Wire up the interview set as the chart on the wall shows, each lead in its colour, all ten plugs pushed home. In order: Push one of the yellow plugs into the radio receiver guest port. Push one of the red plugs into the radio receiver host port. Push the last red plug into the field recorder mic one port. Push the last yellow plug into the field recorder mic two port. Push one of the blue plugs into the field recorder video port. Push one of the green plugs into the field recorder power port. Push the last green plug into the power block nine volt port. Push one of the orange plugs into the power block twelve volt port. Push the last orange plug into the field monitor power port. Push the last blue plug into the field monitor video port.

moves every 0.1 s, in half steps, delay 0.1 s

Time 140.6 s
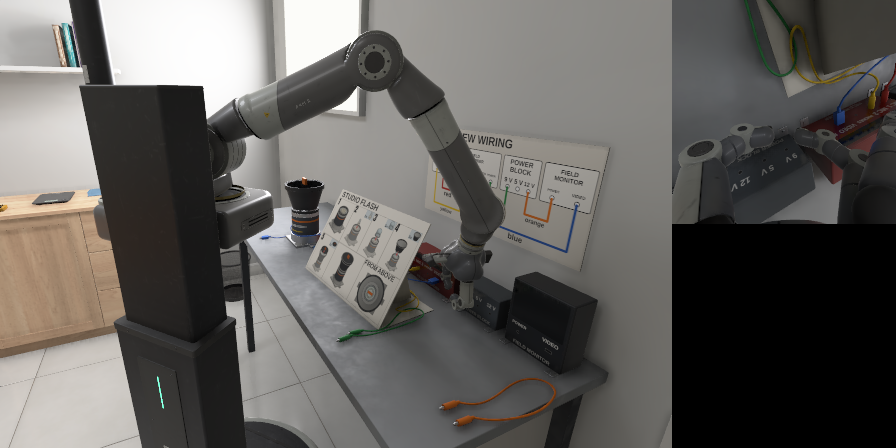C520 R579627466499594534497466594023t500476658i530625657m500522660r470624658e520484442

R463484442486560501500e467442516
R460484448489562503500e468450517
R459486453490562505500
R459488455490560505500
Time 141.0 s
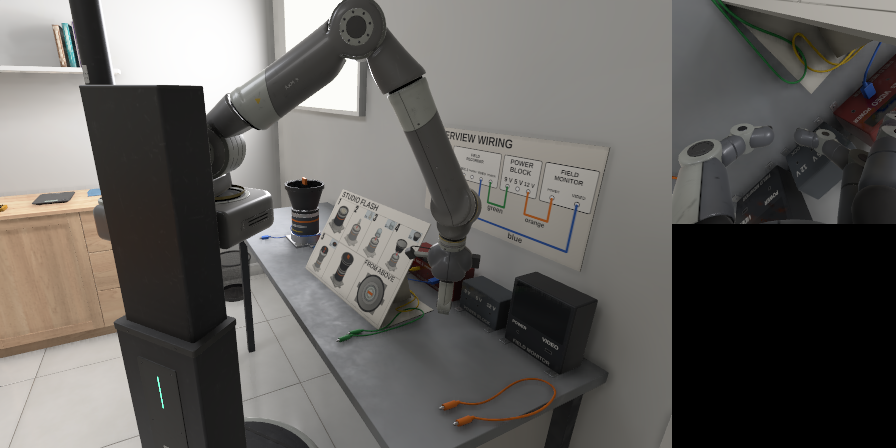C520 R571624454511597524543474587023t500476658i530625657m500522660r470624658e513472445

R462490458489560506500
R465492461490560508500
R468494463492560509500
R468494463493560510500
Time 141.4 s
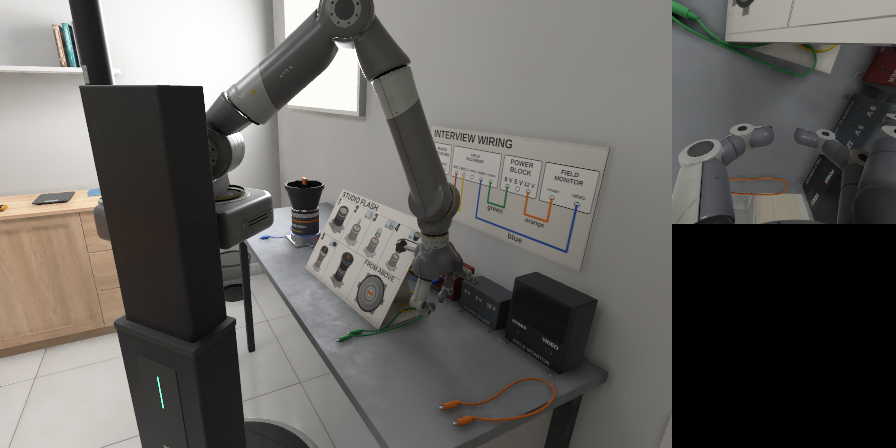C520 R563622444514598511579482558023t500476658i530625657m500522660r470624658e509467453

R467494465493560510500
R467496468495558509500
R467498473496552510500
R469500478498544509500
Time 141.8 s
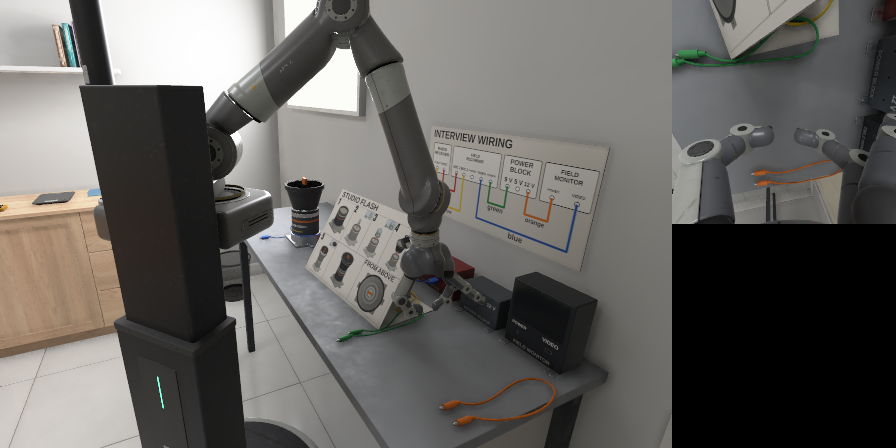C520 R556621437510599503598490518023t500476658i530625657m500522660r470624658e508466462

R465502485499530507500
R466500490499518504500
R480498495499510501500
hold
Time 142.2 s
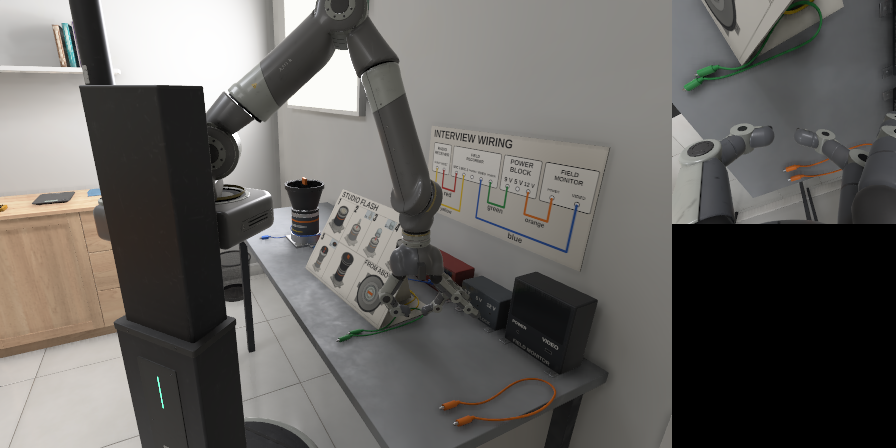C520 R549621434507600501600493500023t500476658i530625657m500522660r470624658e507465465

hold
hold
R500500500
R500502500
Re507500504
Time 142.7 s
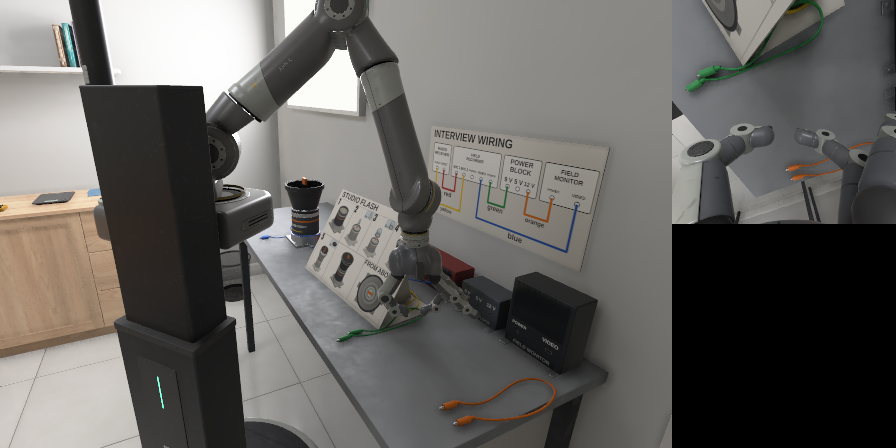C520 R549621435507600500600493500023t500476658i530625657m500522660r470624658e507466465

Re513498501
Re515494492
Re516492488
Re519490485
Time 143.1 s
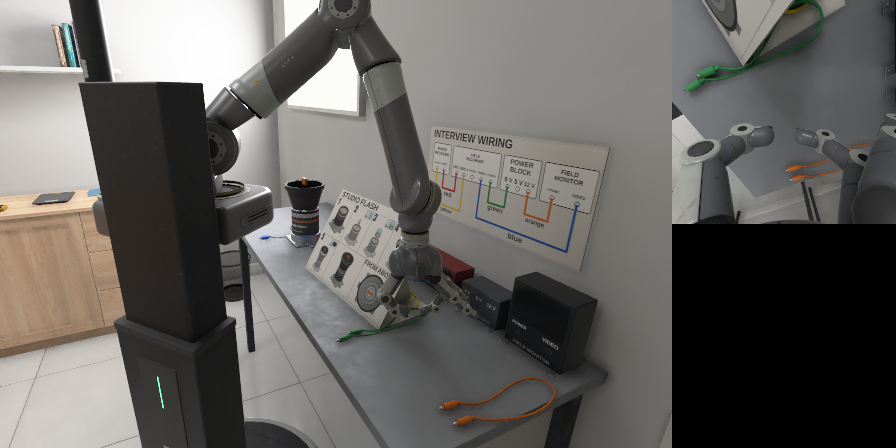C520 R549621435507600500600493501023t500476658i530625657m500522660r470624658e510464464

Re520488481
Re522486479
Re521488476
Re520488475
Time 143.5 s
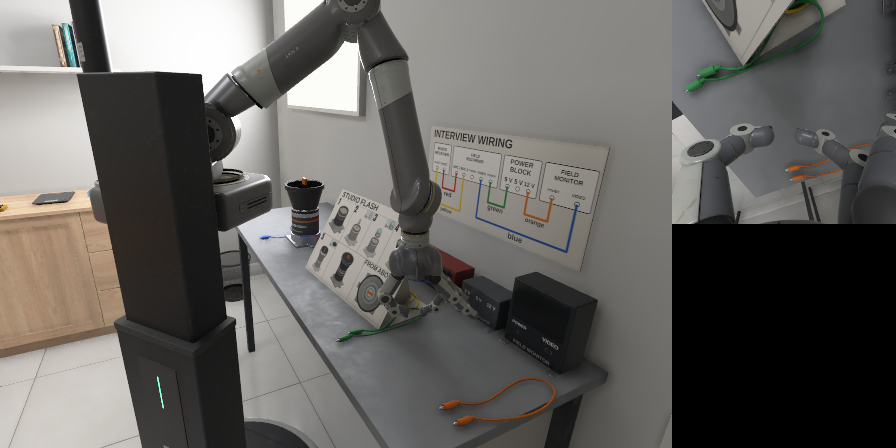C520 R549621435507600500600493501023t500476658i530625657m500522660r470624658e515461460

Re520488475
Re519488476
Re514490478
Re510492480
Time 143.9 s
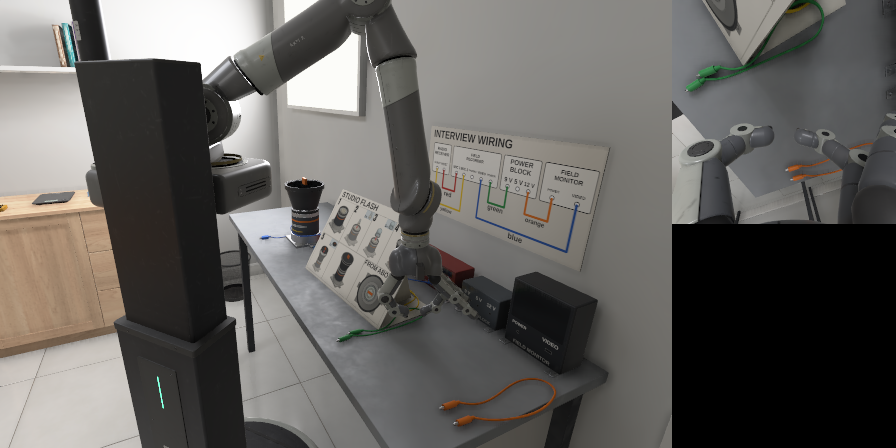C520 R549621435507600500600493501023t500476658i530625657m500522660r470624658e519459456

Re508492483
Re506494487
R500496500
hold
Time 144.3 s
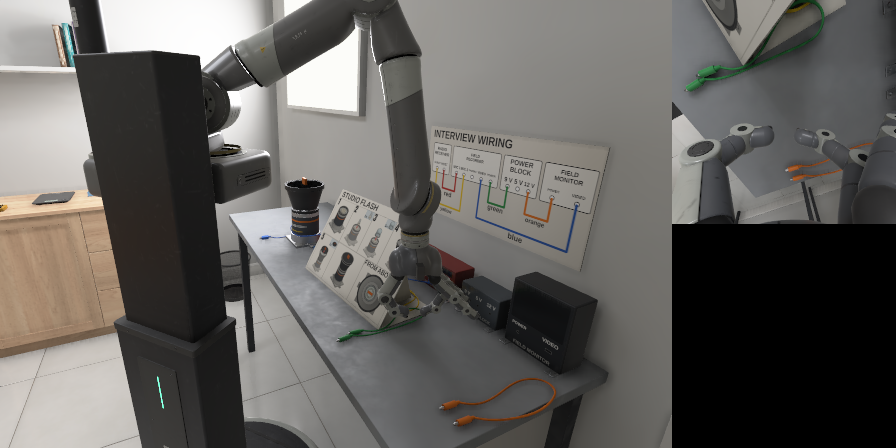C520 R549621434507600500600493501023t500476658i530625657m500522660r470624658e520458453

R500498500
hold
hold
R500500503
R499500504500498500500 B500500499
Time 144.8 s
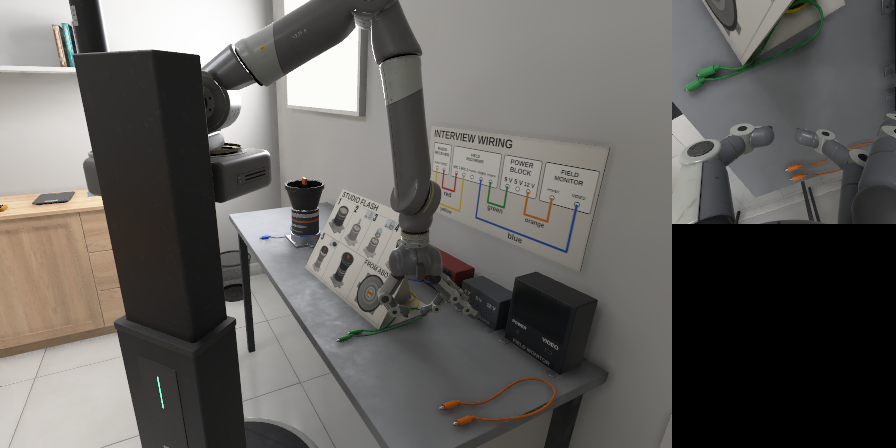C520 R549621435507600500600493501023t500476658i530625657m500522660r470624658e520458453

R500500506 B500500497
R502498504 B499500494
R502498507 B499500492
R502500510500498500500 B498500491
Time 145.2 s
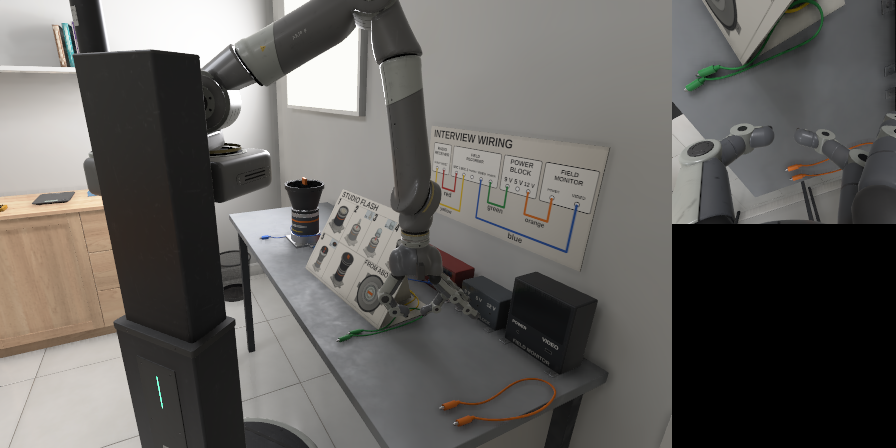C520 R549621434507600500600493500023t500476658i530625657m500522660r470624658e520458453

R502500515500496500500 B498500489
R502500518 B498500487
R503500521500496500500 B498500485
R503500524500494500500 B498500484
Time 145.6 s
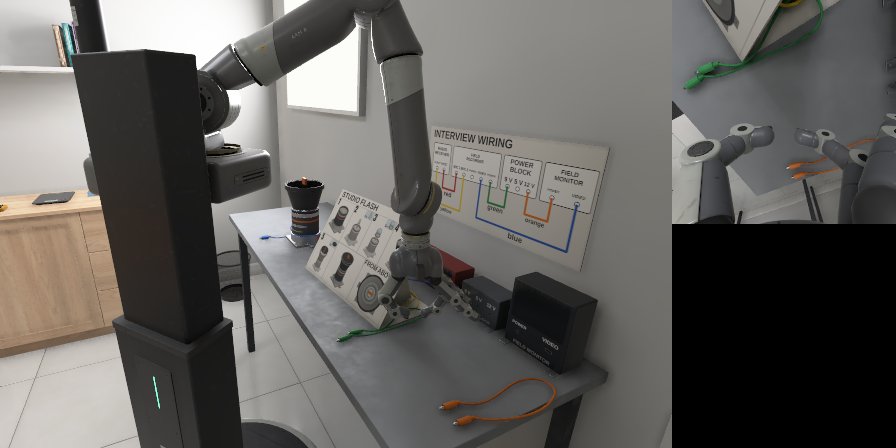C520 R549621432507600500600493499023t500476658i530625657m500522660r470624658e520458451

R503498527500494500500 B497500483
R504498531500494500500 B497500482
R505500534500494500500 B497500480
R505500537500494500500 B497500479
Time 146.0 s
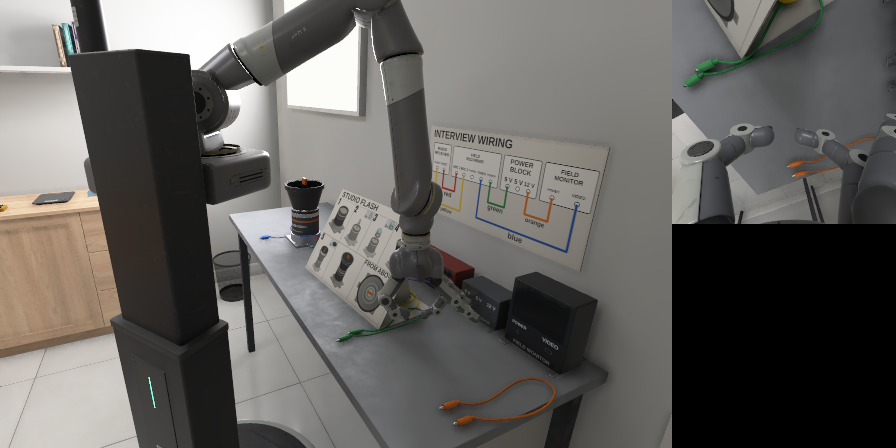C520 R549621431507600500600493498023t500476658i530625657m500522660r470624658e520458450

R506500538500492500500 B496500479
R505500539500492500500 B496500478
R504500541500492500500 B496500477
R505500542500492500500 B497500477
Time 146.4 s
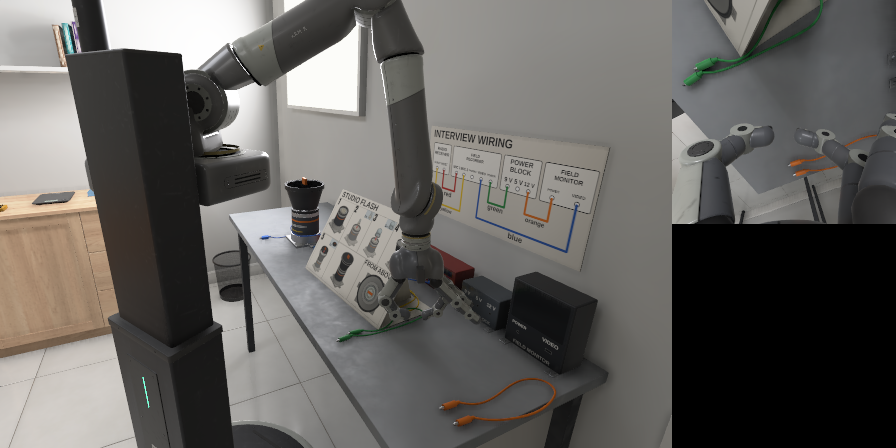C520 R549621430507600500600493497023t500476658i530625657m500522660r470624658e520458448

R507500544500490500500 B497500476
R507500544500490500500 B496500476
R507500544500492500500 B496500477
R507498546500490500500 B496500477
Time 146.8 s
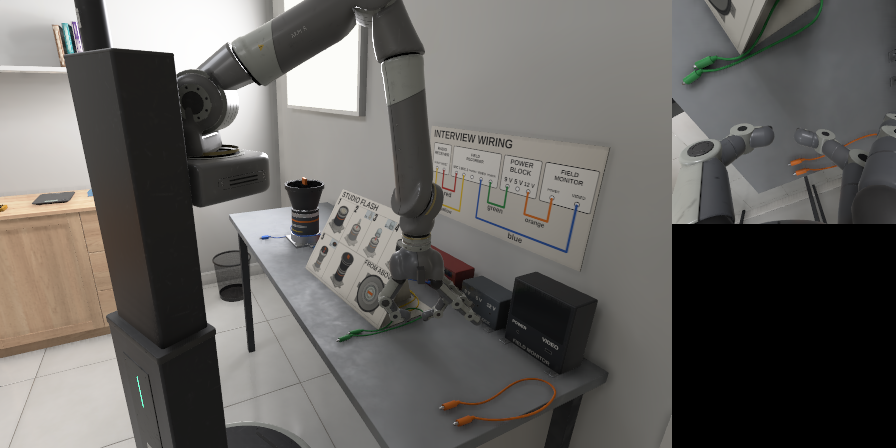C520 R549621430507600500600493497023t500476658i530625657m500522660r470624658e520458447

R507500546500490500500 B496500477
R505500545500492500500 B496500478
R505500542501492501500 B497500479
R505498542501490499500 B497500479
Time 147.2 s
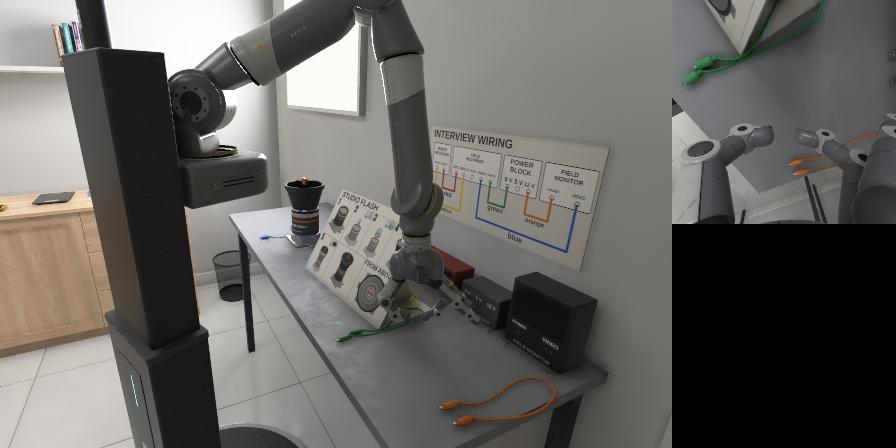C520 R549621430507600500600493497023t500476658i530625657m500522660r470624658e520458447

R506500541500492500500 B497500480
R505500537500492500500 B497500482
R503500538500492500500 B497500483
R503500535500494500500 B498500484
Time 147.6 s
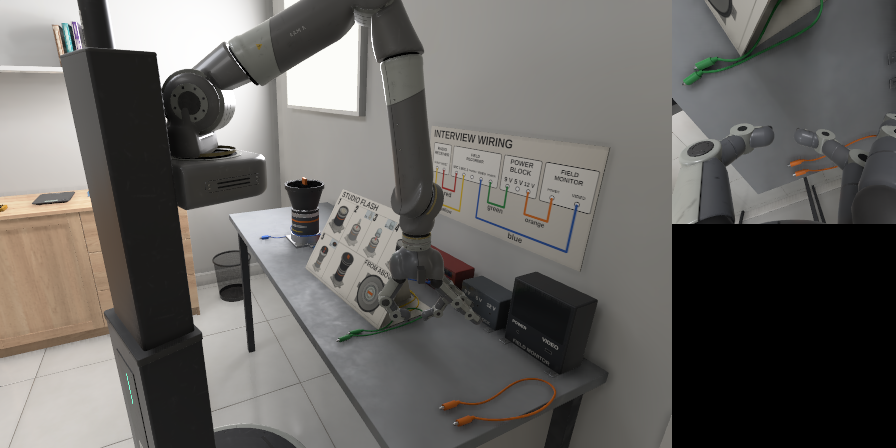C520 R549621431507600500600493498023t500476658i530625657m500522660r470624658e520457446

R504500531500494500500 B498500486
R504500531500494500500 B498500488
R503500527500494500500 B498500490
R501498523500494500500 B498500491
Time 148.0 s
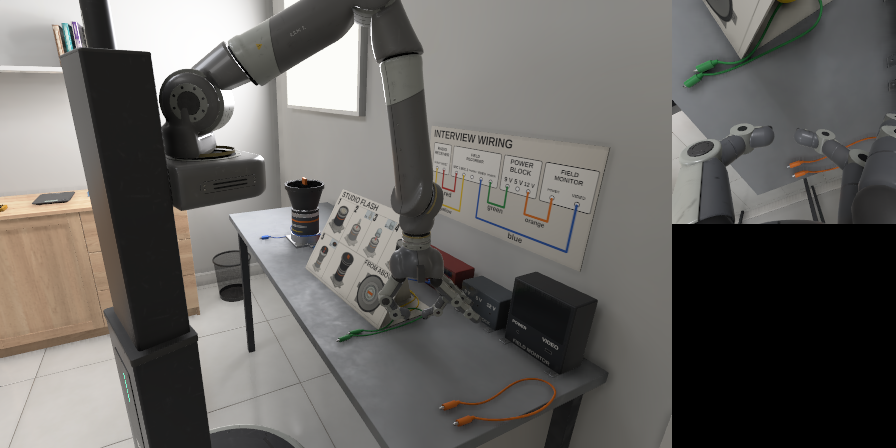C520 R549621432507600500600493498023t500476658i530625657m500522660r470624658e519458447

R501500520 B499500493
R501500517500496500500 B500500495
R501500514 B500500497
R502500510500498500500
